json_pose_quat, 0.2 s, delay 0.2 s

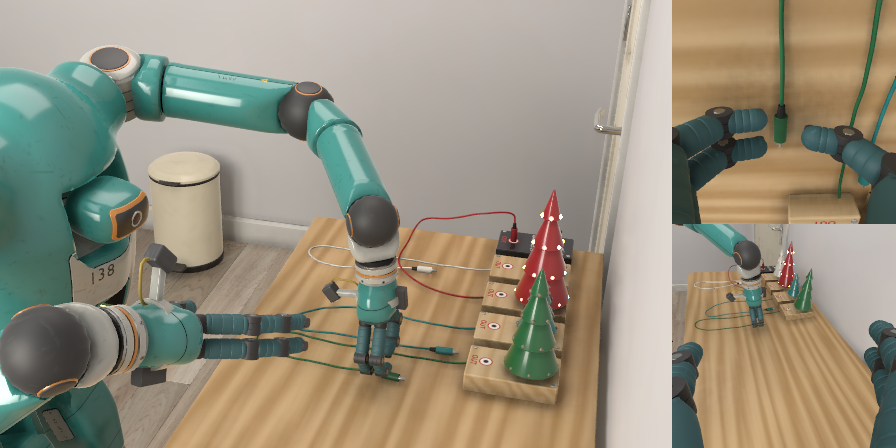R 479 -351 324, 37 86 -34, 93 -33 17, 126, tips 0 -75 146, 12 74 147, -12 74 147. L 552 38 23, 10 -1 -99, 11 99 0, 23, tips 0 21 129, 12 -19 131, -12 -19 131. Base. Camera 787 -1111 846, -23 86 -45, 96 27 1
{"right": {"position": [0.479, -0.351, 0.324], "rotation": [0.272, -0.641, -0.511, -0.504], "gripper": 0.126, "thumb": [0.000, -0.075, 0.146], "index": [0.012, 0.074, 0.147], "middle": [-0.012, 0.074, 0.147]}, "left": {"position": [0.552, 0.038, 0.023], "rotation": [0.052, 0.053, 0.997, -0.001], "gripper": 0.023, "thumb": [0.000, 0.021, 0.129], "index": [0.012, -0.019, 0.131], "middle": [-0.012, -0.019, 0.131]}, "base": [0.000, 0.000, 0.000]}

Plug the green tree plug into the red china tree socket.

{"left": {"position": [0.557, 0.034, 0.008], "rotation": [0.053, 0.049, 0.997, -0.001], "thumb": [0.000, 0.022, 0.129], "index": [0.012, -0.020, 0.131], "middle": [-0.012, -0.020, 0.131]}}
